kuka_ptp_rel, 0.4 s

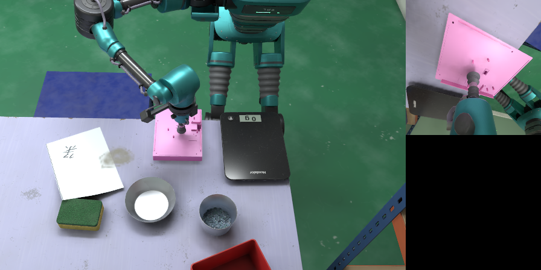R joints 135 62 -109 108 -87 80 -84, 414 -231 792, 0 0 -100, -78 -62 0, 40. Torso joints 296. Camera 1061 -220 1672, -58 4 -81, 1 100 4

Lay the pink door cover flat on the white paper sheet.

PTP_REL {A1 -2.56, A2 -0.53, A3 -0.60, A4 -0.64, A5 -1.78, A6 -2.40, A7 0.19}
GRIP(0.0)
